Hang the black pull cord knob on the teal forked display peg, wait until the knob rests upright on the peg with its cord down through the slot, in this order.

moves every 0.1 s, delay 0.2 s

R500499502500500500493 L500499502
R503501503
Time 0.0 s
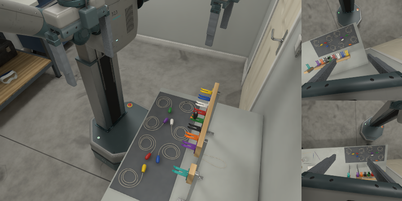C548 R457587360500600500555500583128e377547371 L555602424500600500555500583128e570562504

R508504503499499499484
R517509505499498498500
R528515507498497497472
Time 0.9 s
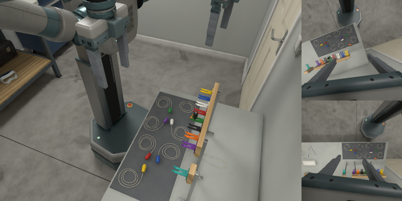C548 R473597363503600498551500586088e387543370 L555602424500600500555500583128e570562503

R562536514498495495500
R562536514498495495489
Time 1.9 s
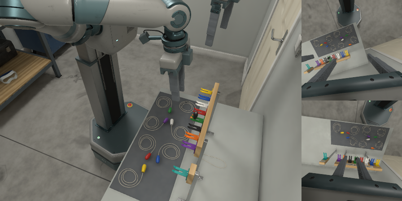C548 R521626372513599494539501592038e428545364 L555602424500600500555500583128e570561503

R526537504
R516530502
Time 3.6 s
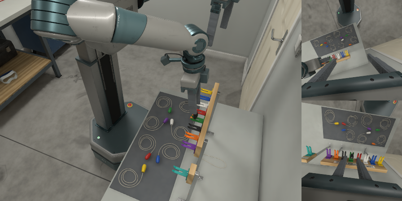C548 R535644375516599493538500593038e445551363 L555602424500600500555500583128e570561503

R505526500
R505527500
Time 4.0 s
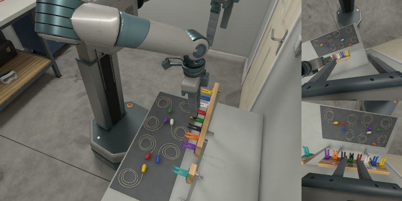C548 R536650374516599493538500593038e447553362 L555602424500600500555500583128e570561503

hold
hold
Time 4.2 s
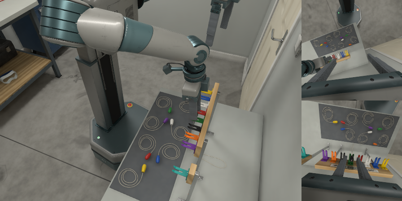C548 R537654374516599493538500593038e449554362 L555602424500600500555500583128e570561503

R500499502500499499462
R500499502
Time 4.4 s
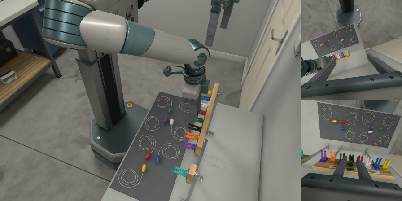C548 R538655374516599494538500593038e450555362 L555602424500600500555500583128e570561503

hold
R500499501500500500500
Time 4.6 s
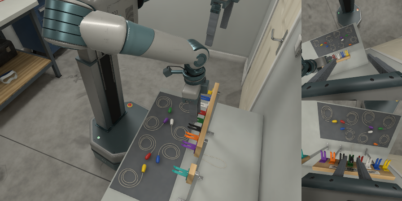C548 R537656374516598493538500593024e450555362 L555602424500600500555500583128e570561503

hold
hold
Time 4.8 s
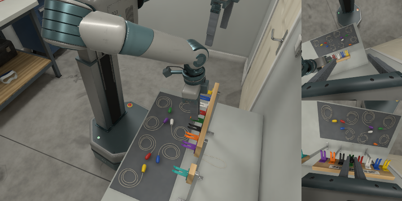C548 R537656374517598494537500593016e450555362 L555602424500600500555500583128e570561503

hold
R497494503
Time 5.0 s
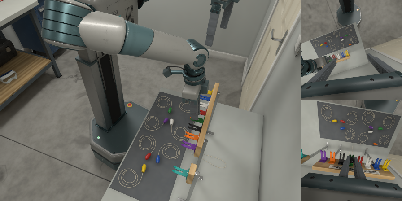C548 R538656374516598494537500593016e450555362 L555602424500600500555500583128e570561503

R493489504
R482489508
R471492507e477497495
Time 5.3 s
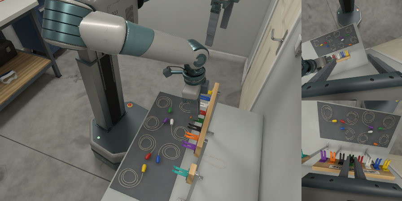C548 R537656374516598494537500593016e450555362 L555602424500600500555500583128e570561503

R464496492e468503489
R462497472e461510485
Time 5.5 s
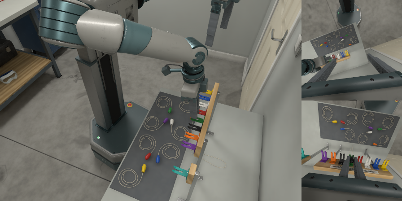C548 R536654375517598494537500593016e448554362 L555602424500600500555500583128e570561503

R465498454e459516483
R469499443e461520483
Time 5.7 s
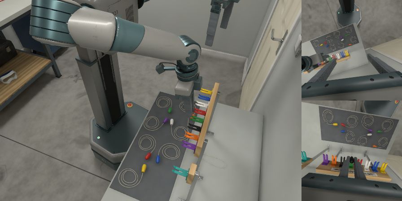C548 R531653375517598493537500593016e443554360 L555602424500600500555500583128e570561503

R471499438499501501500e465520485
R472499436e467519487
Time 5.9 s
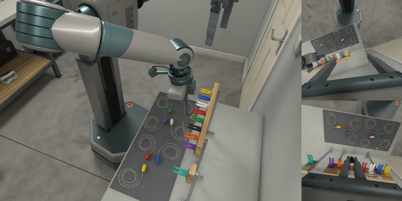C548 R525653369517598494537499593016e435556358 L555602424500600500555500583128e570561503

R472498436e470520488
R472498436
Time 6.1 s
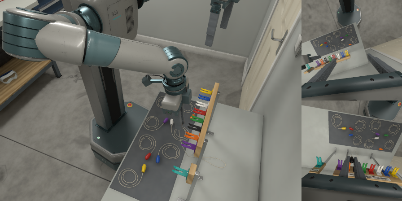C548 R520653359516598494537499593016e429559355 L555602424500600500555500583128e570561503

R474499440
R478499446
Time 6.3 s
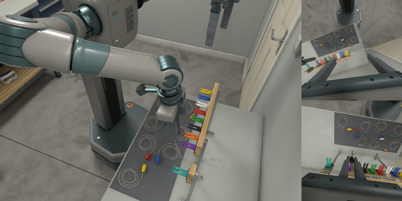C548 R516653348516598494538500593016e423562353 L555602424500600500555500583128e570561503

R486499457
R494499469
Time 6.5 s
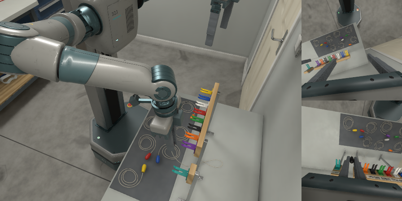C548 R512653338516599494538500593016e419565351 L555602424500600500555500583128e570561504

R499499483
hold
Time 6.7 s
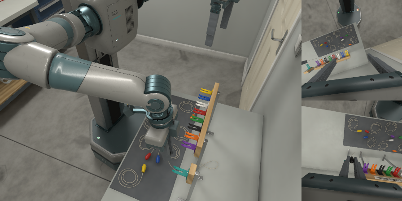C548 R509653330516599494538500593016e417567351 L555602424500600500555500583128e570561504

hold
hold
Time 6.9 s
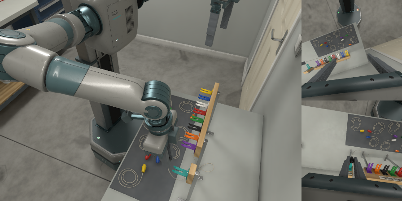C548 R509653326516599493538500593016e417567350 L555602424500600500555500583128e570561504

hold
hold
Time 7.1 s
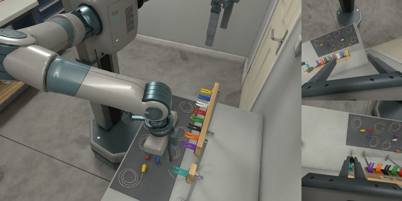C548 R509653326516599493538501593016e417567350 L555602424500600500555500583128e570561504

R500499501
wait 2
R505498500
R510498498
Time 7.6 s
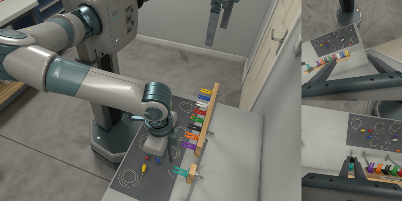C548 R509653325516599493538500593016e417568350 L555602424500600500555500583128e570561504

R516499496
R520500494
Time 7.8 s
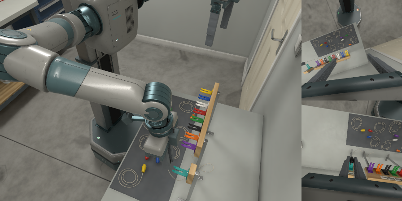C548 R509653325516599493538500593016e418568350 L555602424500600500555500583128e570561504

R521502493500499499500
R519504493
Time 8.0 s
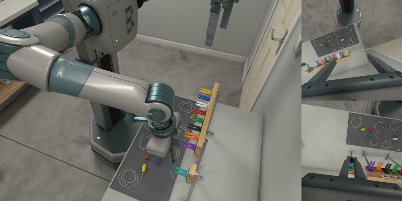C548 R512653325516599493538500592016e420567350 L555602424500600500555500583128e570561504

R513506496
R507507498
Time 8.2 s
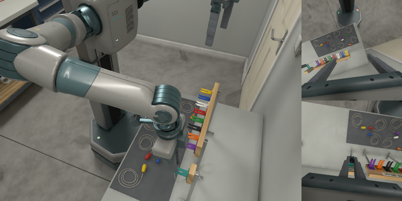C548 R515653323516599493538500593016e424567351 L555602424500600500555500583128e570561504

hold
R501502501
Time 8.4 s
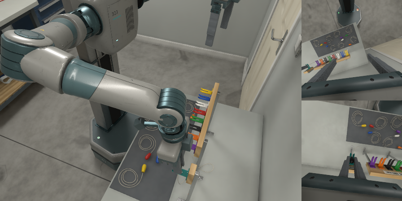C548 R518655322516598494537500593016e427568350 L555602424500600500555500583128e570561504

hold
hold
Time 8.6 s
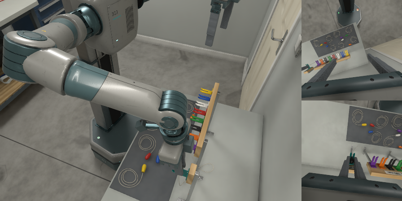C548 R518656322516598494537500593016e427569350 L555602424500600500555500583128e570561504

hold
R500500502500500500522
